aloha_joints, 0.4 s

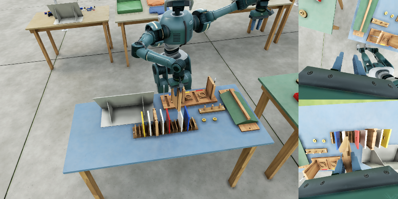R joints 105 47 -104 76 -80 89 38, 545 -317 326, 0 0 -100, -16 -99 0, 18. L joints 133 59 -104 84 -70 115 9, 432 380 529, 0 0 -100, -30 -95 -1, 30. Torso joints 490. Base. Camera 1333 -864 1203, -66 29 -69, 45 89 -5
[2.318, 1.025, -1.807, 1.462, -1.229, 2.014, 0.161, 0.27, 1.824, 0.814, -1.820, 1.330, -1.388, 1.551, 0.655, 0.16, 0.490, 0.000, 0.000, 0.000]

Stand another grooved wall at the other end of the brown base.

[2.318, 1.025, -1.807, 1.462, -1.229, 2.014, 0.160, 0.27, 1.879, 1.012, -1.809, 1.791, -1.412, 1.559, 0.987, 0.00, 0.490, 0.000, 0.000, 0.000]
